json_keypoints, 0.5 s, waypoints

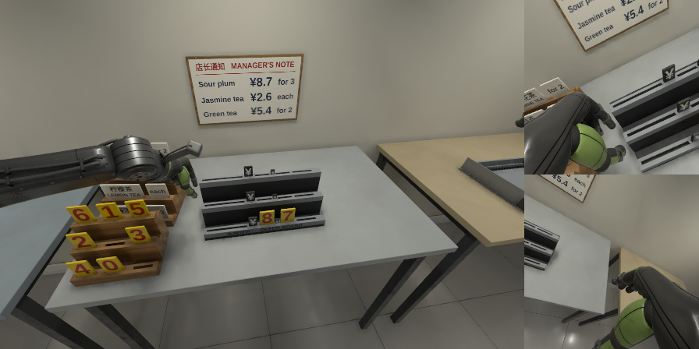R 411 -337 474, 0 0 -100, 100 0 0, 96, tips 15 -12 123, 21 106 124, 4 106 125, -13 107 122, -28 104 102. L 525 266 214, 14 -21 -97, -95 -32 -6, 16, tips 15 -25 125, 15 -69 126, 6 -44 74, -10 -40 66, -21 -39 59. Base. Head 9 37. Camera 108 13 604, 79 12 -61, 15 -99 0
{"right": {"points": [411.7, -337.0, 593.9, 353.5, -336.7, 474.0, 469.5, -336.9, 473.8], "thumb": [14.9, -12.0, 123.1], "index": [21.1, 105.6, 124.2], "middle": [3.9, 106.3, 125.3], "ring": [-12.5, 106.7, 121.6], "little": [-28.2, 104.4, 102.2]}, "left": {"points": [508.1, 291.3, 329.8, 507.9, 260.2, 212.5, 541.6, 271.6, 214.8], "thumb": [14.9, -25.5, 124.6], "index": [14.9, -68.6, 125.9], "middle": [6.4, -43.6, 73.9], "ring": [-9.7, -39.9, 66.4], "little": [-21.4, -39.4, 59.3]}, "base": [0.0, 0.0, 0.000], "head": [0.150, 0.651]}

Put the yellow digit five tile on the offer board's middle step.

{"right": {"points": [412.1, -335.9, 594.2, 353.9, -335.6, 474.3, 469.9, -335.7, 474.1]}, "left": {"points": [461.5, 443.4, 379.3, 456.7, 422.9, 259.9, 490.7, 433.7, 262.0], "thumb": [14.9, -25.1, 124.7], "index": [14.8, -68.2, 125.8], "middle": [6.3, -43.7, 73.7], "ring": [-9.7, -40.1, 65.6], "little": [-20.9, -39.5, 58.8]}, "base": [0.0, 0.2, 0.000]}
